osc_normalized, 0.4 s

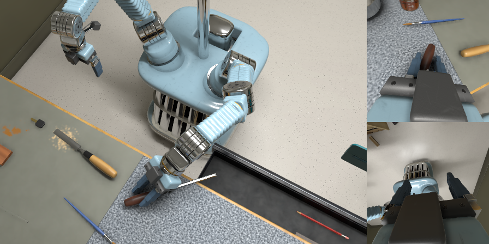R 425 -203 902, 0 0 -100, 0 -100 0, 94. L 720 217 958, 71 -35 -61, -49 -87 -8, 36. Camera 888 503 2079, -34 -24 -91, -50 86 -4

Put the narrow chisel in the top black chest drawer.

[0.000, 0.000, 0.000, 0.000, 0.000, 0.000, -1.00, -0.004, -0.002, 0.000, 0.000, 0.000, 0.000, 1.00]
